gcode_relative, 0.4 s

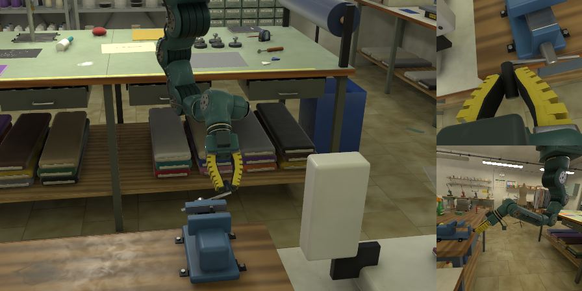R 438 47 71, 76 1 -65, 0 -100 -1, 14. Base. Camera 1467 -146 656, -90 15 -41, 16 99 1

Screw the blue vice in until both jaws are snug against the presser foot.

G91 G1 X-0.2 Y-73.7 Z32.1 A0.0 B0.0 C0.0 S3.5
